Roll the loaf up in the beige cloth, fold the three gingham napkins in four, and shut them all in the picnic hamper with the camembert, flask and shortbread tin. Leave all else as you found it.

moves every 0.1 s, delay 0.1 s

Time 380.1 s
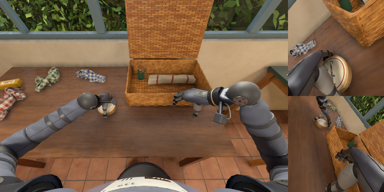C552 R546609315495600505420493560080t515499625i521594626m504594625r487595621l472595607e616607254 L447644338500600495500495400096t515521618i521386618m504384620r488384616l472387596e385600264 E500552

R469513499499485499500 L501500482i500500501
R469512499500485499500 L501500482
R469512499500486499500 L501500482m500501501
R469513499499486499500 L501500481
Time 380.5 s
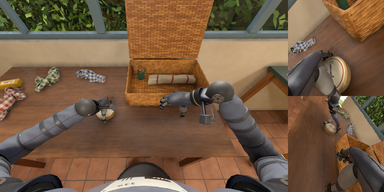C552 R532615315496600503409495541080t515499625i521594626m504594625r487595621l472595607e609611263 L447644331500600495500495400096t515521618i521385619m504384620r488384616l472387596e382599260 E500552

R470513499499485499500 L501500481i501500500
R470513499500485499500 L501500482
R469512499500486499500e474507517 L502500482
R469512499499486498500 L501500482
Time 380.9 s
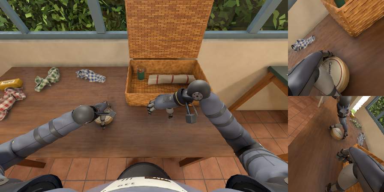C552 R521620315498600501403497523080t515499625i521594626m504594625r487595621l472595607e600613271 L447644324500600495500495400096t515521618i521385619m504384620r488384616l472387596e380598256 E500552

R471512499499486499500 L500500483
R475510499500488499500 L501500485
R483507499500492500500 L501500489m500502500
R492503500500496500500 L501500494
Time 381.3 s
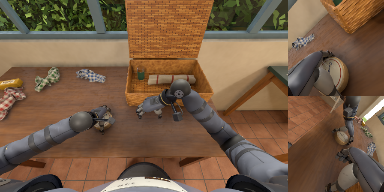C552 R508625314500600500400500501080t515499625i521594626m504594625r487595621l472595607e590615278 L448644316500600495500495400096t515521618i522385619m504384620r488384616l472387596e378597252 E500552

R497501500
hold
R500500500 L500500500
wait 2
R500500500 L500499500
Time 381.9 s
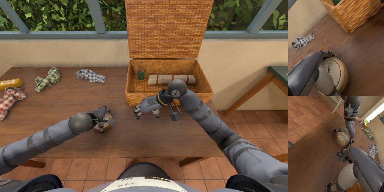C552 R506626314500600500400500499080t515499625i521594626m504594625r487595621l472595607e588615279 L448644315500600495500495400096t515521618i522385619m504385620r488384616l472387596e378597251 E500552

R499500500 L500497500
R496501500 L499492501
R493502500 L499488501m501500500e497493505
R491503500 L498485502
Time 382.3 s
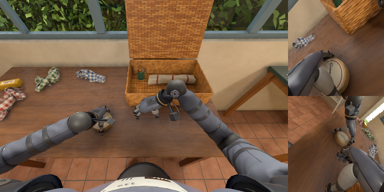C552 R505626314500600500400500499080t515499625i521594626m504594625r487595621l472595607e587616280 L448642315500600495500495400096t515521618i522385619m504385620r488384616l472387596e378597252 E500552

R491503501 L498484502m500499500
R491503501 L498485502
R491503501 L496486502500503500500
R491503500 L492489501500508500500
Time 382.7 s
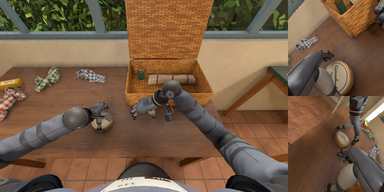C552 R501628315500600500400500499080t515499625i521594626m504594625r487595621l472595607e584616280 L447635316500600495500495400096t515521618i522385619m504385620r488384616l472387596e376594254 E500552

R491503500 L488493500501512499500
R490503501 L486496500501515499500
R490503501 L485497499501517499500
R491503501 L484496500501517499500
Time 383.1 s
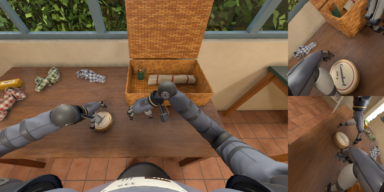C552 R497629315500600500400500499080t515499625i521594626m504594625r487595621l472595607e581617281 L443633316500600496484496401096t515521618i522385619m504385620r488384616l472387596e370583250 E500552

R492503500 L483496500501517500500
R491503500 L484496500502518500500
R491503501 L484497499501518499500
R491503501 L484497499501517499500
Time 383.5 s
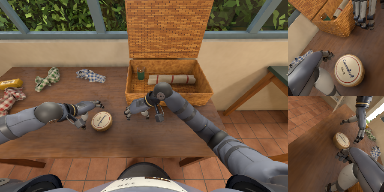C552 R493630315500600500400500499080t515499625i521594626m504594625r487595621l472595607e578617282 L436631316499600498458498409096t515521618i522385619m504385620r488384616l472387596e365568245 E500552

R491503501 L484497500501517499500
R491503501 L484499500501517499500
R491503501 L485500500501517500500
R491503500 L485501500500517500500
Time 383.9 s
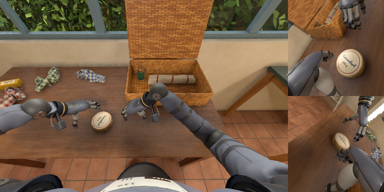C552 R490632316500600500400500499080t515499625i521594626m504594625r487595621l472595607e575618283 L429630316500600500437500423096t515521618i522385619m504385620r488384616l472387596e363557241 E500552

R491503500 L486502500500518500500
R491503501 L486502500500518500500
R491502501e495498505 L487503500500518500500
R491502501e498496507 L487503500500518500500
